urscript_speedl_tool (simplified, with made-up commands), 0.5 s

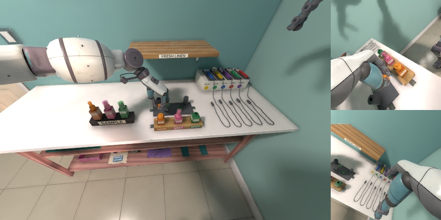R 422 56 371, 0 100 0, -10 0 100, 119, tips 21 -14 152, 30 130 154, 6 130 155. L -39 412 446, -1 100 1, -98 -1 20, 4, tips 22 -47 153, 33 -71 155, 9 -71 154. Base. Head -5 45. Camera 518, 0 71 70, 100 0 0

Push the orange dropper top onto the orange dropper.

right: speedl(in_tool([0.000, 0.000, 0.000, 0.00, 0.00, 0.00]), a=5)
right: rq_move(0)
right: set_thumb([0.000, 0.000, 0.000])
right: set_index([0.000, 0.000, 0.000])
right: set_middle([0.000, 0.000, 0.000])
left: speedl(in_tool([0.097, -0.044, -0.045, -0.01, -0.01, -0.04]), a=5)
left: rq_move(255)
left: set_thumb([0.000, -0.008, -0.003])
left: set_index([0.000, 0.005, -0.003])
left: set_middle([0.001, 0.003, -0.001])
set_base([0.000, 0.000, 0.000])
set_head([0.00, 0.00])
